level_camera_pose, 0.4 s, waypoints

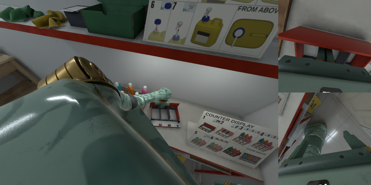R 399 604 -113, 0 100 0, 55 0 -84, 110. L 184 725 403, 1 100 0, 100 -1 -7, 3. Base. Head 57 51. Camera 791, 0 78 62, 100 0 0
R600651222500600500555500416110 L546681351501600500600499493003 B500500500 E500500

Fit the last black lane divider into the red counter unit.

L546681351501600500600499493023
